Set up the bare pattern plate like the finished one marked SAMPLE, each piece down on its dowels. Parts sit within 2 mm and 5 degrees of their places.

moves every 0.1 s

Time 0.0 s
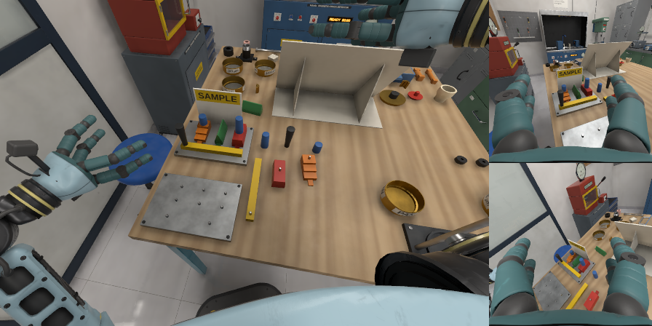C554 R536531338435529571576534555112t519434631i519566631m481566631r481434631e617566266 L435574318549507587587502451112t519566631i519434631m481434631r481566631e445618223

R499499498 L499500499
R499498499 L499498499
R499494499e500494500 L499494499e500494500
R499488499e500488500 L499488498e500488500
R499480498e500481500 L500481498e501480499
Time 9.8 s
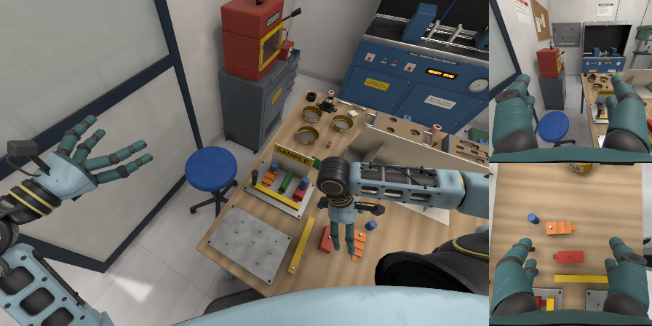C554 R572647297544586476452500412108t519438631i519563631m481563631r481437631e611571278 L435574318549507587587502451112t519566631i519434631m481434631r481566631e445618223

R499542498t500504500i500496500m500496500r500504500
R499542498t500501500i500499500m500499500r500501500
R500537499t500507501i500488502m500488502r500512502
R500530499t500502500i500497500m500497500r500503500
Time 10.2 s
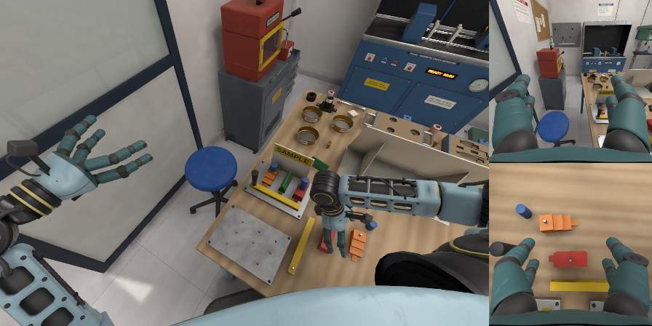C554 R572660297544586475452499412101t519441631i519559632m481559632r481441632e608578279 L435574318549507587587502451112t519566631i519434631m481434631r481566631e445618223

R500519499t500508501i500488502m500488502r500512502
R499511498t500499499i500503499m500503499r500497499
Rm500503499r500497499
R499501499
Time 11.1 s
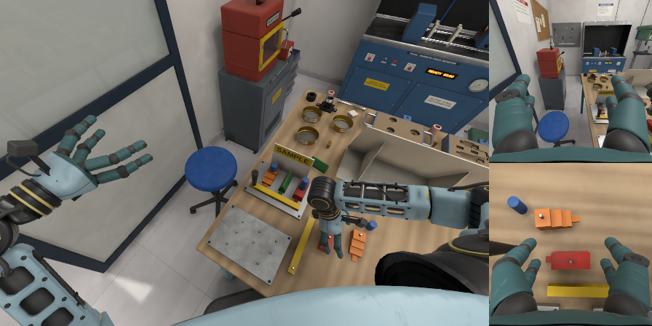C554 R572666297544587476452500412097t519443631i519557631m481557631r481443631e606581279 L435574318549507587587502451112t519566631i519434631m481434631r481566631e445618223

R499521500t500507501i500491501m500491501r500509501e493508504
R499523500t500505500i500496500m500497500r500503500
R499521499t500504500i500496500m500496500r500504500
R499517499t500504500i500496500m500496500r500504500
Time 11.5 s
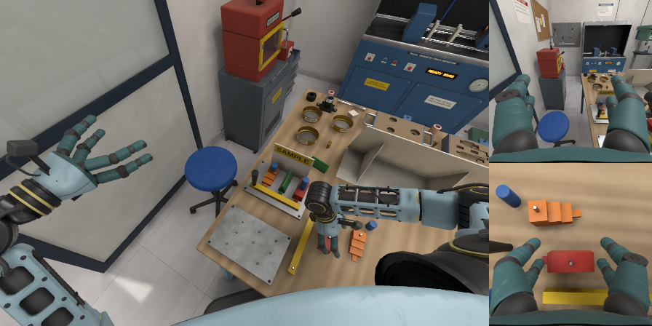C554 R572673297544587476453499412085t519450631i519551632m481551632r481449632e604584280 L435574318549507587587502451112t519566631i519434631m481434631r481566631e445618223

R499511499t500512500i500483500m500482500r500518500
Rt500503500i500496500m500497500r500503500
Rt500497500i500502499m500503499r500497499
Rt500500499i500502499m500502499r500498499
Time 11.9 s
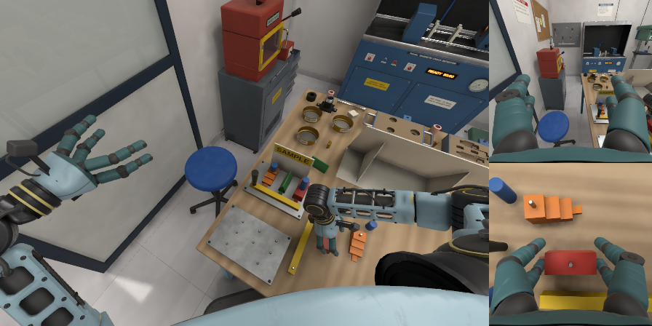C554 R572676297543587476453499412072t519455631i519544632m481547632r481453632e603585280 L435574318549507587587502451112t519566631i519434631m481434631r481566631e445618223

Rt500507500i500492499m500493500r500507500
R500500499t500518499i500476498m500478499r500522499
Rt500525497i500463493m500463495r500537495
Rt500496500i500505500m500496500r500503500
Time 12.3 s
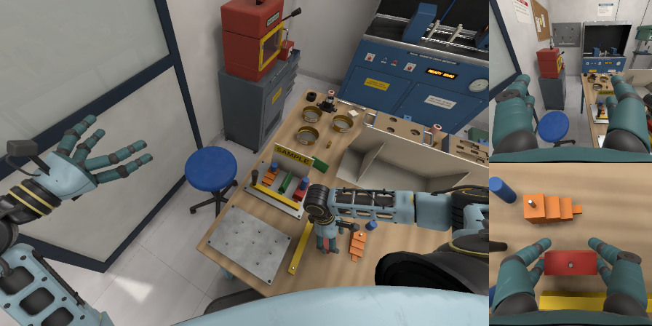C554 R572676297543587476453499412042t519469630i519527630m481545631r481455631e603585280 L435574318549507587587502451112t519566631i519434631m481434631r481566631e445618223

R500497499r500503500
R500494499m500496499r500504499
R500488499m500494500r500506500
R500484499
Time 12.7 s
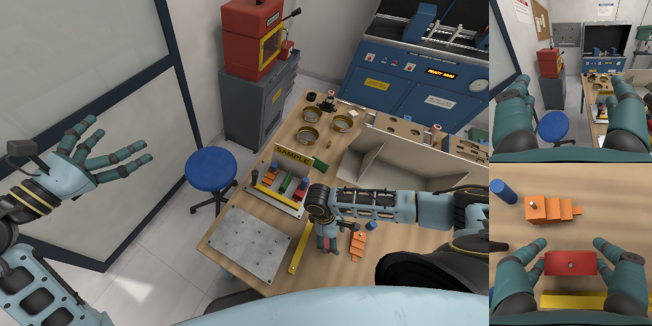C554 R572675297543587476453499412067t519458631i519541631m481546631r481454631e603584280 L435574318549507587587502451112t519566631i519434631m481434631r481566631e445618223

R499486499m500493500r500507500
R499491499m500492500r500508500
Rm500491500r500509500
hold
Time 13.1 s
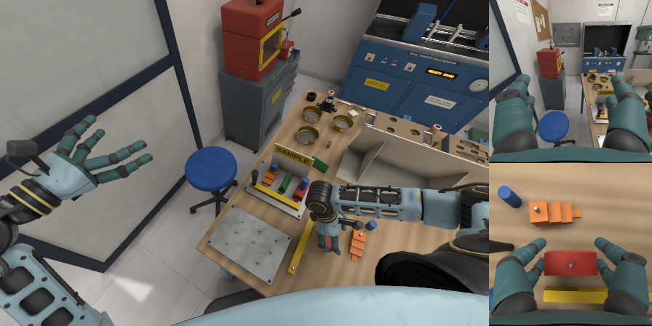C554 R572671297543587476453499412069t519458631i519542631m481546631r481454631e605583280 L435574318549507587587502451112t519566631i519434631m481434631r481566631e445618223

Rm500490500r500510500
Rm500489500
R499493499500501500500t500498500i500502500m500491500r500509500
R498481499500503500500m500490500r500510500
R495475499500508500500
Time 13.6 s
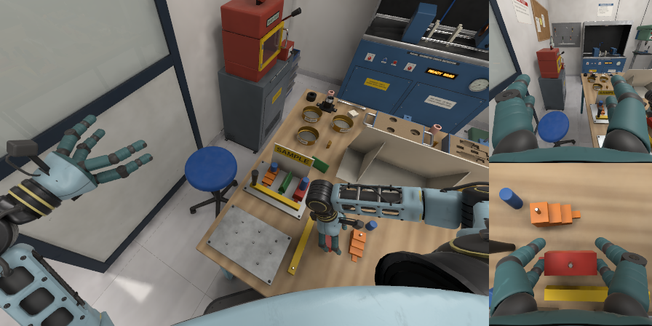C554 R572669297543587476452499412071t519456631i519543631m481546631r481454631e605582280 L435574318549507587587502451112t519566631i519434631m481434631r481566631e445618223

R492478499500514500500
R489486499500520500500m500489501r500511501
R487493499500523500500
R486496499500525500500
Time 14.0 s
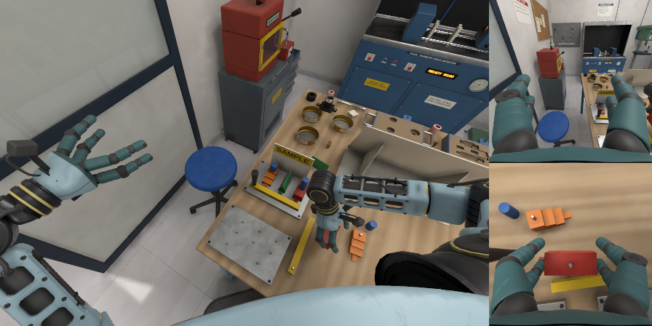C554 R569664297538587468436500423072t519456631i519544631m481546631r481454631e606580280 L435574318549507587587502451112t519566631i519434631m481434631r481566631e445618223

R486498499500525500500m500488500r500512500
R486498498500526500500
R486498498500525500500
R486498498500525500500m500487500r500513500
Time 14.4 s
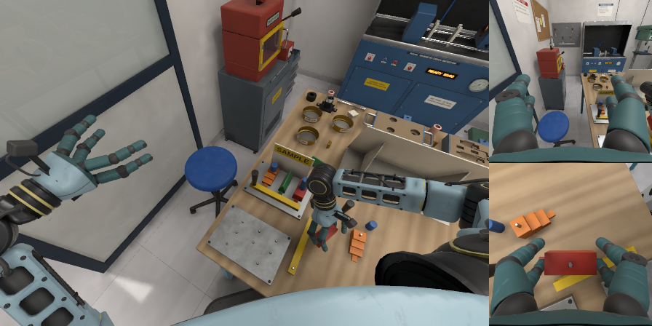C554 R564663297527587459417500445072t519456631i519544631m481546631r481454631e605581281 L435574318549507587587502451112t519566631i519434631m481434631r481566631e445618223

R486498499500525500500
R486498499500525500500
R486499499500525500500
R486499498500525500500m500486499r500514499
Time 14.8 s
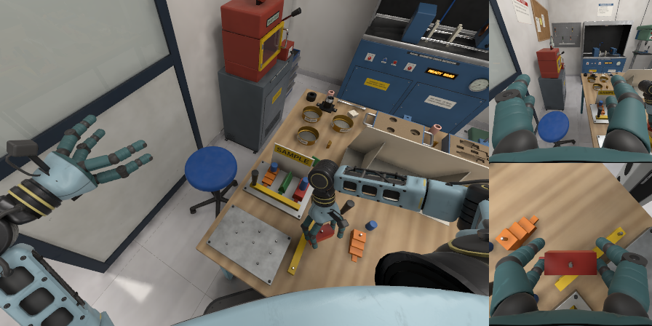C554 R559663297515587453405500470072t519456631i519544631m481546631r481454631e605582280 L435574318549507587587502451112t519566631i519434631m481434631r481566631e445618223

R487498498500525500500
R487498498500526500500
R487498499500526500500m500485499r500515499
R487498499500525500500
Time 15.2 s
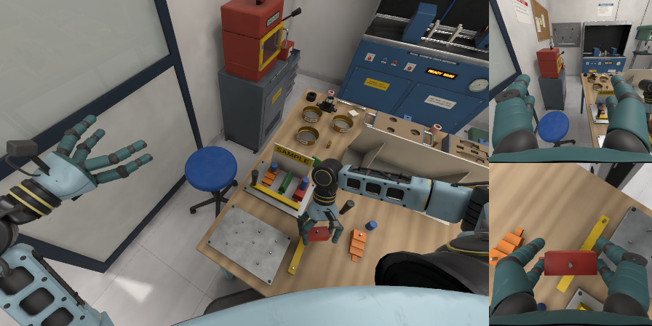C554 R554663296501587450400500499072t519456631i519544631m481546631r481454631e606581279 L435574318549507587587502451112t519566631i519434631m481434631r481566631e445618223

R486498498500525501500
R486498498500525501500
R486498498500525501500m500484500
R487499498500525500500r500516500
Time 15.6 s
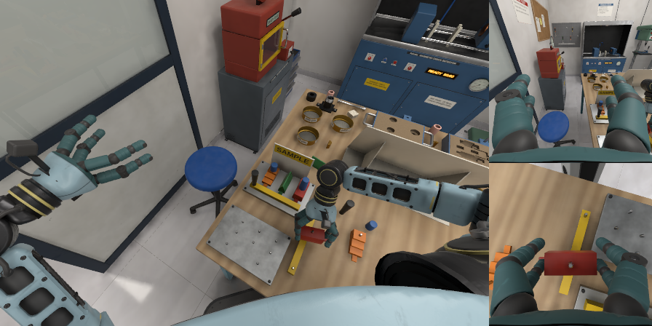C554 R550662296486587452404500527072t519456631i519544631m481546631r481454631e608580277 L435574318549507587587502451112t519566631i519434631m481434631r481566631e445618223

R487498498500525500500
R486498498500525500500
R486498497500525500500m500483499r500517499
R486498497500525500500
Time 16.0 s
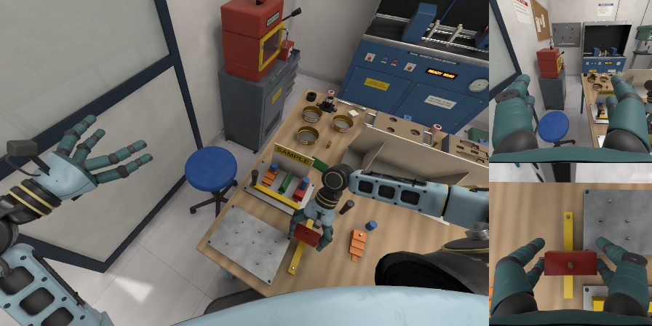C554 R545662296474587458415500553072t519456631i519544631m481546631r481454631e610578275 L435574318549507587587502451112t519566631i519434631m481434631r481566631e445618223

R486498497500526500500
R486498497500526501500
R486499497500525500500m500482499r500518499
R486498497500525500500
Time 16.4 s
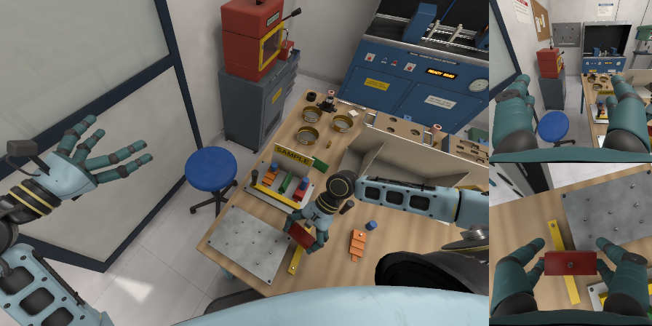C554 R540662296463587467434500575072t519456631i519544631m481545631r481455631e612576272 L435574318549507587587502451112t519566631i519434631m481434631r481566631e445618223

R486498498501525500500
R486498497501525501500m500481499
R486498497501525501500r500519499
R486498497500525501500
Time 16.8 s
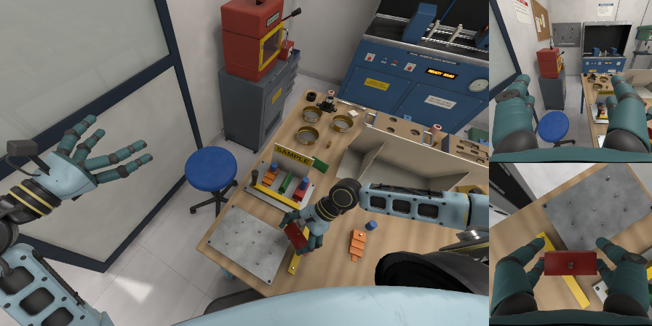C554 R536662296455587480458499591072t519456631i519544631m481545631r481455631e614573270 L435574318549507587587502451112t519566631i519434631m481434631r481566631e445618223

R485498497500525500500
R485498497500525500500m500480499
R485498496500525500500r500520499
R485498497500525501500
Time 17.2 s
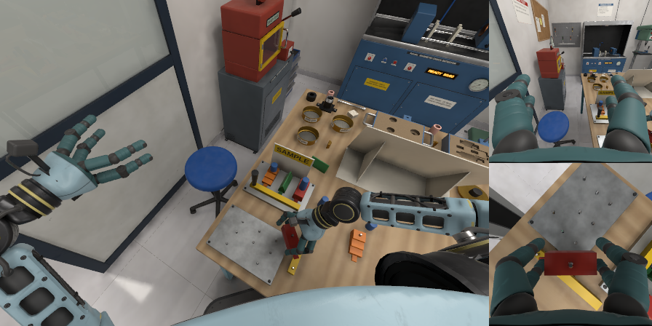C554 R531661296451587493485500599072t519456631i519544631m481545631r481455631e615572269 L435574318549507587587502451112t519566631i519434631m481434631r481566631e445618223

R485498497500526501500
R485498497500526501500
R485498497500526500500m500479499e499510492
R485498497500525500500r500521499e497514490
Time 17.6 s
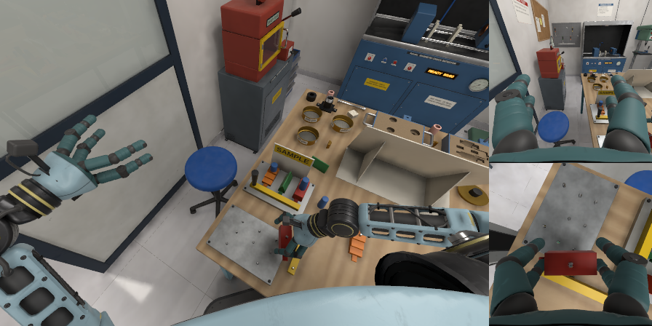C554 R526661295451587507514500599072t519456631i519544631m481545631r481455631e614575266 L435574318549507587587502451112t519566631i519434631m481434631r481566631e445618223

R485498497500525500500
R485501497500525500500
R486505497500525500500m500478499
R489512498500521500500r500522499
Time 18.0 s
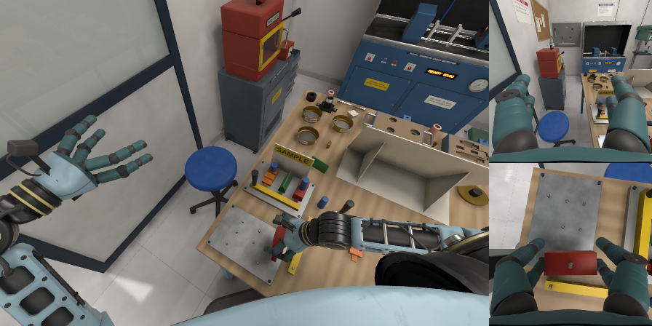C554 R522662295455587520541500591072t519456631i519544631m481545631r481455631e612582261 L435574318549507587587502451112t519566631i519434631m481434631r481566631e445618223

R493518498501514500500
R496519498
R498514498
Rm500477499r500523499
